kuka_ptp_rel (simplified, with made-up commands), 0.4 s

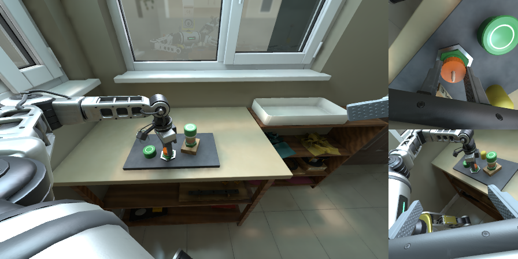R joints 68 35 -17 130 -66 87 17, 277 -59 398, -1 86 -52, 98 -10 -19, 110. L joints 69 73 -81 113 -100 83 -166, 380 331 55, 0 0 -100, 44 90 0, 36. Torso joints 385. Camera 114 43 469, 67 39 -63, 51 -86 0

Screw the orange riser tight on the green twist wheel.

L: PTP_REL {A1 -0.35, A2 0.01, A3 0.56, A4 0.10, A5 -0.04, A6 0.25, A7 8.51}
L: GRIP(51.3)
